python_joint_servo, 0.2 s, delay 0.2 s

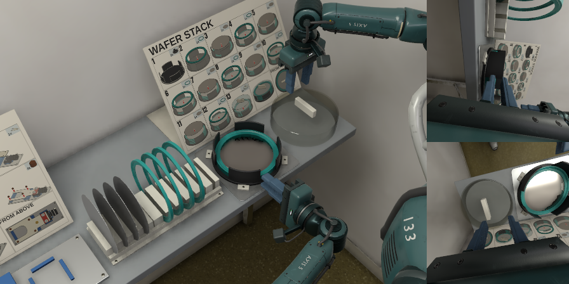R joints 100 51 -97 79 -84 91 -139, 535 -333 1041, 1 1 -100, 24 97 1, 44. L joints 43 7 -93 96 -42 -77 -6, 466 -105 925, 96 -24 -11, 7 -16 98, 13. Torso joints 429. Base. Camera 83 564 1920, 42 -52 -74, -79 -61 -2
right.servo_j([1.739, 0.885, -1.689, 1.373, -1.467, 1.593, -2.420])
right.gripper.move(0.044)
left.servo_j([0.757, 0.117, -1.631, 1.672, -0.725, -1.351, -0.111])
left.gripper.move(0.013)
torso.move(0.429)
base.move(0.000, 0.000, 0.000)

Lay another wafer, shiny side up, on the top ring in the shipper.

left.servo_j([0.868, 0.316, -1.689, 1.837, -0.650, -1.347, -0.350])
